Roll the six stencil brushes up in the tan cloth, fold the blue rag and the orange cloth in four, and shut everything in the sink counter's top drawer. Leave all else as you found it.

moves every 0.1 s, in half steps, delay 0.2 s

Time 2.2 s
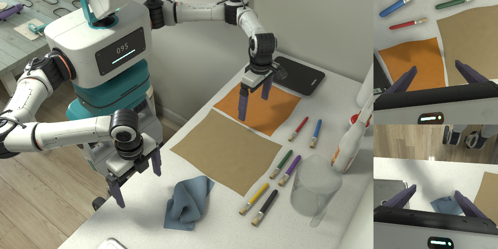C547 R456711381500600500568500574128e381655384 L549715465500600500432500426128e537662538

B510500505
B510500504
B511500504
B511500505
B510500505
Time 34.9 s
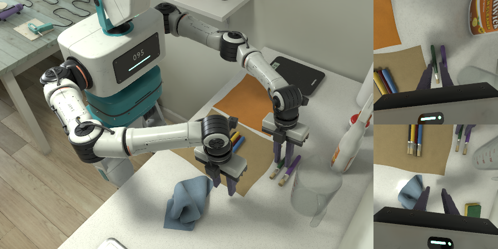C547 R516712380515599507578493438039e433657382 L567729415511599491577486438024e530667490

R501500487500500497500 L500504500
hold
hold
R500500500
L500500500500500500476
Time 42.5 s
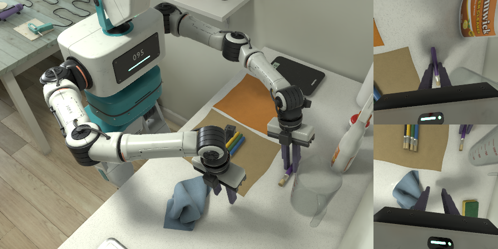C547 R516712375518598508578491438039e431658380 L573730410517596479577474442015e532669493

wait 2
L497494503
L494484503
L492470506
L486464509
L476466514500500503500
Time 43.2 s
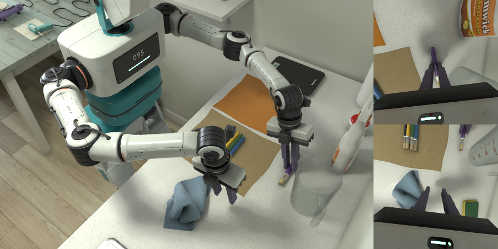C547 R517712375518598508578491438039e431658380 L573729410517596479577474442015e533669494

L464474521503500506500
L447480527506500508500
L433486531509500511500
L426490535509500511500
L424492538508502512500
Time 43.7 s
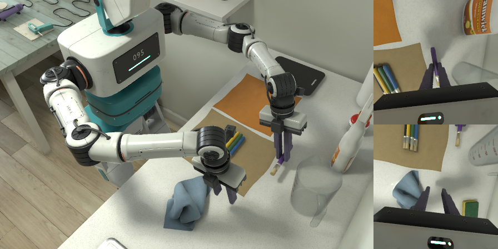C547 R517712375518598508578491438039e431658380 L564721415514597480578477442015e537665501

L424492538509502514500
L422494537510500512500
L423494535510500512500
L429494535510500512500
L440498529507500510500
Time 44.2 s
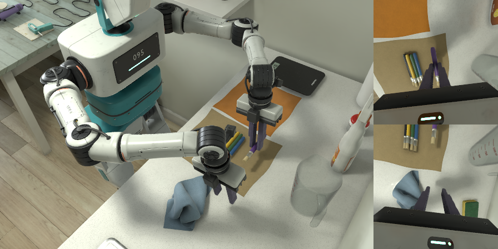C547 R517712375518598508578491438039e431658380 L543718425504599488579490440015e541665507

L453506522506500508500
L468514514
L482518508
L489520506
L490522505
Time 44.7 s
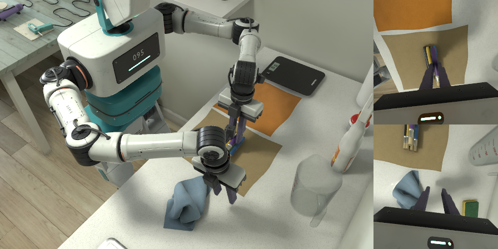C547 R516712375518598508578491438039e431658380 L528719432496600494580499440015e542666509

L492518503
L493512502
L497506500
hold
hold
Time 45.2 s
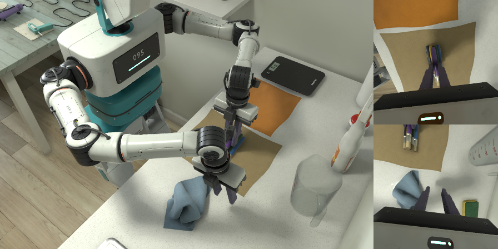C547 R516712375518598508578491438039e431658380 L526724433496600494580499440015e542669510

hold
L500500500500500500510
L500500500500500500509
hold
hold
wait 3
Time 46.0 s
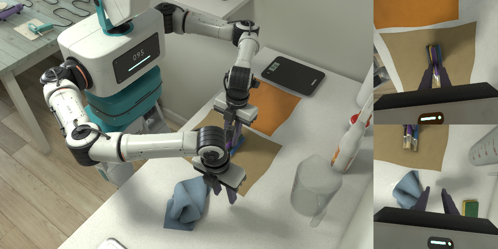C547 R516712375518598508578491438039e431658380 L526724433496600494580499440025e542669510

hold
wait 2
R503502506 L501492501
R509504511501500501500 L504484501
R513508518502500504500 L510478501499500501503
R516510521503500506497 L519476504499500501504
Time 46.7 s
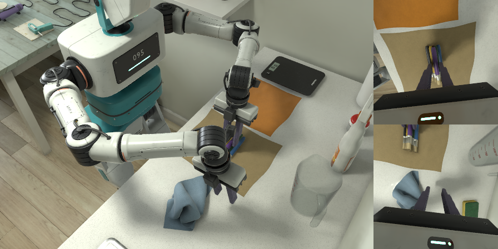C547 R517712376518598509578491438039e431658381 L526723434496600494580499440024e542669510

R518510522 L533482506497500503500
R518508522503498503500 L547490505497500503500
R518510522503498503500 L558498505494500503500
R516510523503500503500 L565502506494500503504
R516510523503500503500 L570504507494500503500
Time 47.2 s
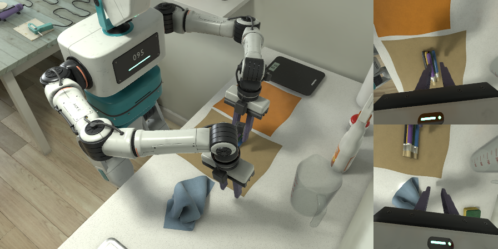C547 R522714382514598511579496439036e438659385 L535718434494599492580500440028e543667513

R518512522503500503500 L567504505494500503500
R518518522 L562506503494500503500
R515522522500498503500 L555510502496500502500
R514526521 L542516498499500501500
R514528521500500500500 L531522496499500501503
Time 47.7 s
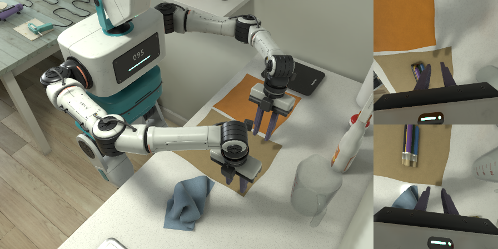C547 R526719388511598514579499439036e444661389 L553720436490599486580500440032e545668517

R514528521 L524526492
R514528524 L521528492
R512524519 L515522495
R508516512 L510516495
R503508506 L504508496
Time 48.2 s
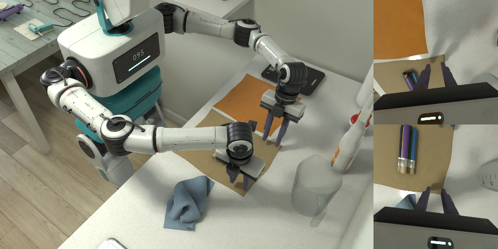C547 R530726394510598514579500439036e448664392 L561726435489598486580500440035e544671515

hold
hold
hold
R501502499499500501500 L503502500503500497500
R501506499496500502500 L504506498504500496500
R501510499493500505500 L504510496505500494500
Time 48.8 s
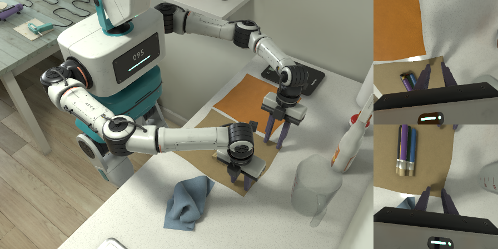C547 R531728395511598514579500439036e449665393 L562728434489598486580500440035e544671514

R501512499492500506500 L504512496508500494500
R501510499493500505500 L504510496507500495500
R501508499496500504500 L504508498504500496500
R501504499497500503500
L501500499
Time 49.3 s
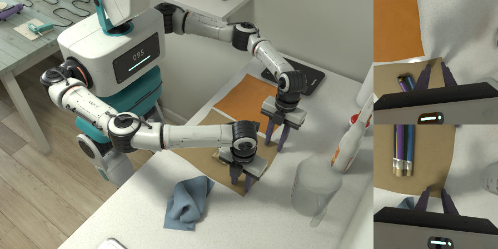C547 R531730395507599508579499439036e452665396 L563730433494599491580500440035e542671509

hold
hold
hold
R500502500 L500502500
R500506500 L500504500
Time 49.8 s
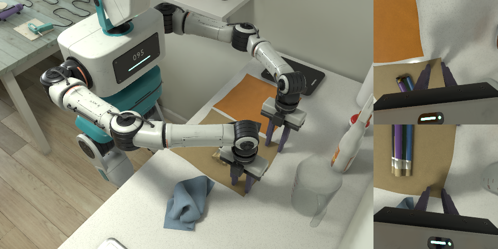C547 R531731395506600507579500439036e453665397 L563731433495600492580499439035e542671509

R500508500 L500504500
R500508500500500500497 L500502500500500500497
L500504500501500501496
R499510501500500500493 L500506500501500501504
L499504501500500500500
R499508501500500500496 L499506501500500500497
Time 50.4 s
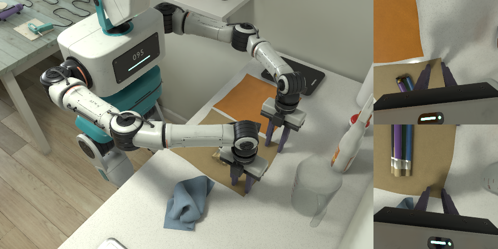C547 R531731395506600507579500439036e453666397 L563731433495600492580500440035e542671509

R497508503 L499506501500500500500
R497508503500500500497 L497506503500500500496
R497508503 L497506503
R496508502501500501495 L497506503500500500497
R494508503 L496506502
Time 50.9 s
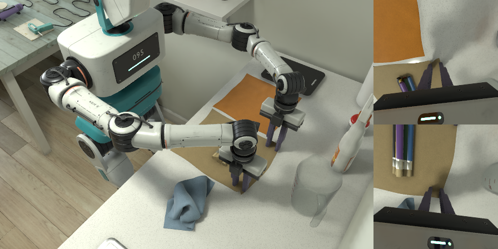C547 R531731395506600507579499439023e452666396 L562731434495600492580499439023e542671510

R496510502500500500497 L496506502501500501495
R496510502 L497506503
R496508502500500500496 L497506503500500500496
R494508503 L497506503
R496510502501500501494 L497508503500500500493
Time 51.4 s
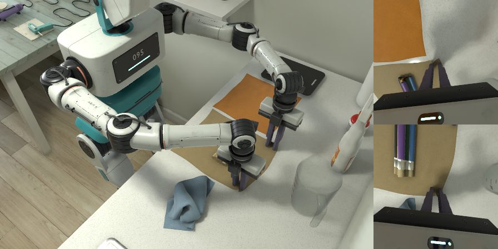C547 R530731396506600507579499439015e451666395 L561731434495600492580500439016e542671510

R494510503501500501494 L495508506501500501494
R493510505 L495508509
hold
hold
L500510503500500500495
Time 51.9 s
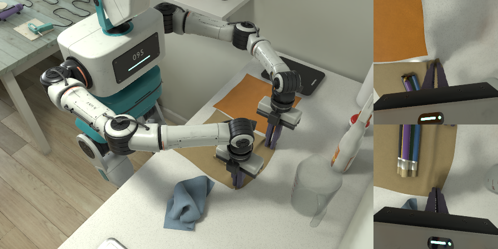C547 R529731397506600507579499439003e449666394 L560731435495600492580499439009e543672512

hold
R497510500
hold
hold
hold
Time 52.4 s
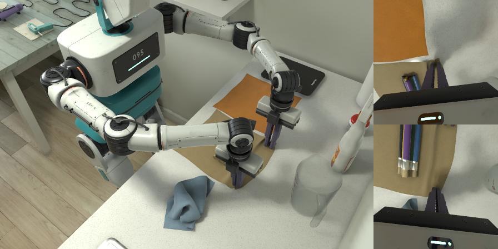C547 R529731397506600507579499439003e449666393 L560731435495600491580499439008e543672513

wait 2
R499506499 L501506501
R499500499 L501502501503500500500
R499494499500500503500 L501494501
R499488499 L501488501503500500500
R501482499 L501484501
R500482497 L499484501
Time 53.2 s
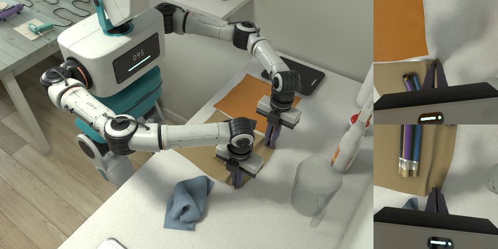C547 R528730397505600507579500439003e450665394 L560730435495600493579500439007e543671512

R501486499 L500486500501500501500
R500492500 L501490501
R500496500
hold
hold
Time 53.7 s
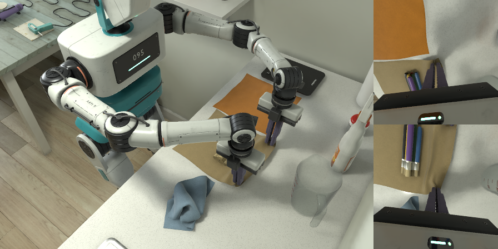C547 R529727397505600507579500439003e450663394 L560727435494600494579501439007e543669511

R499502499499500501500
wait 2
L500500500
R500500500
R499496501499502499500 L499496501498500496500
R497488503495502493500 L496490504495500493500
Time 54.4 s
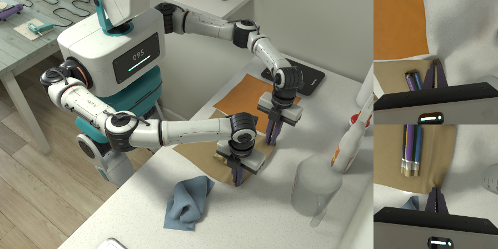C547 R529727397505600507579500439003e450663395 L560727435494600494579501439007e543669511

R494480503491502489500 L492480506493500490500
R490472505488502486500 L488472508491498486500
R489470509487502485500 L486470509490498485500
R489470509488502483500 L486472512487500485500
R486474512488500483500 L485476513487500485500
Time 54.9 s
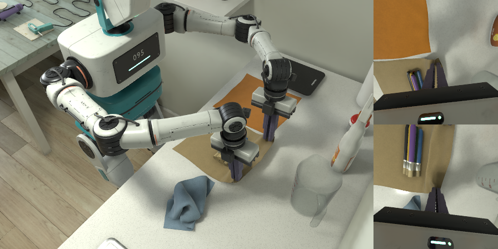C547 R527722398514599499578488438003e444660389 L557722437504599487579489440007e545668517

R482480513488500483500 L482478513488498483500
R481484515488502483500 L479482514487498482500
R479486516487502482500 L477486516487498482500
R477488516485502484500 L477488519487498482500
R475490518488502483500 L477488519487498482500
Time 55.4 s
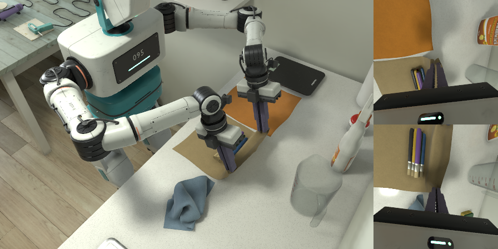C547 R523716402530594487573468440003e434656382 L552716440520594474576468444007e548667530

R477494519488502483500 L478494518488498483500
R477498516487502485500 L478500518488498483500
R477504516487502485500 L478504518488498483500
R477508516487502485500 L477508519488498483500
R478510518487502485500 L477510519488498483500
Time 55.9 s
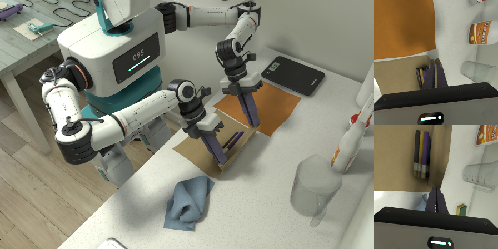C547 R516714407545585474565448444003e426654379 L546714445537585463570448451007e549667539

R477510516488502486495 L477510519488498483500
R481508515491502486500 L479508516491498486500
R485508510493502490500 L485508510493498490500
R490506507494500495500 L492504506
L497502503499500499500
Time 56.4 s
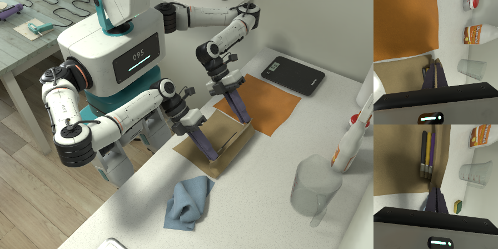C547 R510716411556574464556434450003e425656378 L540716450549574454562433459007e549671543

hold
hold
hold
hold
R496502502499502499500 L497502503500500497500
R493504505497502494500 L495506506497500494500
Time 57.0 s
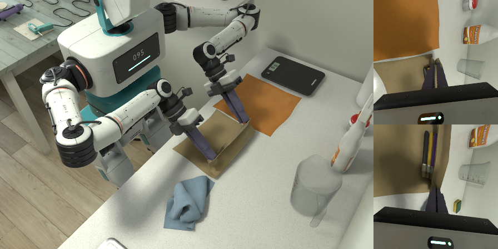C547 R509716412558573463555432451002e425656378 L539716451550573453562432460007e549672543

R490508507495500493500 L492510509495498493500
R488512508494500492500 L488510510494498492500
R488512508491502492500e513504504 L488512510493500490500
R488512510491502492500e517504505 L488514510493498490500
R488514510494502492500 L490514510494498492500
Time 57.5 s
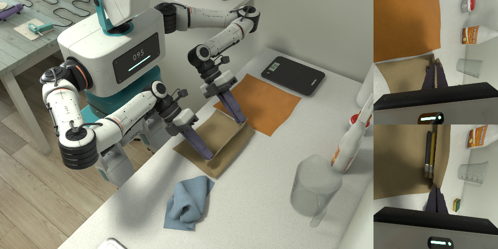C547 R507719414562568460550427453002e426658378 L537718452555568451557427463007e548674543

R488516508494502492500 L489514509494500492500
R490516507494500492500 L492512506496500493500
R492516506495500493500 L496510502
R494510503496500496500 L499506499499498499500
hold
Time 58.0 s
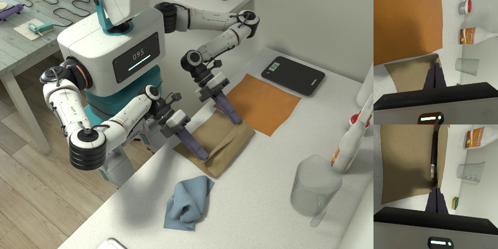C547 R504723416566560455544421458002e430661380 L534722455560561447552421468002e548678543

L499500501500500500500
hold
L500500500
hold
hold
